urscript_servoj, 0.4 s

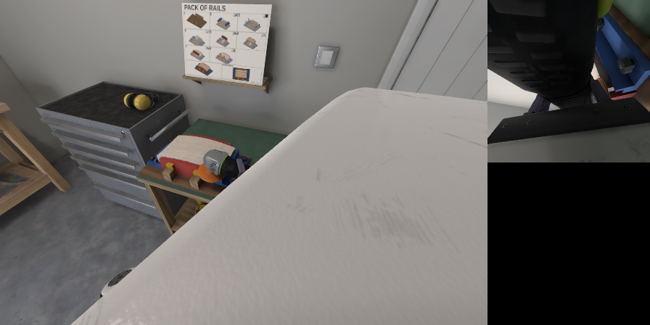R joints -8 53 107 116 45 -73 13, 577 -482 145, 76 -64 10, 20 8 -98, 61. Torso joints 668. Base. Head -52 42. Camera 222 -67 666, 46 -58 -67, -79 -62 0
servoj([-0.1334, 0.9211, 1.8618, 2.0300, 0.7884, -1.2674, 0.2254])
rq_move(114)
set_torso([0.668])
set_base([0.000, 0.000, 0.0000])
set_head([-0.9068, 0.7333])

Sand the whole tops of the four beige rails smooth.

servoj([-0.1288, 0.9190, 1.8585, 2.0377, 0.7802, -1.2753, 0.2382])
rq_move(137)
set_base([0.000, 0.000, 0.0004])
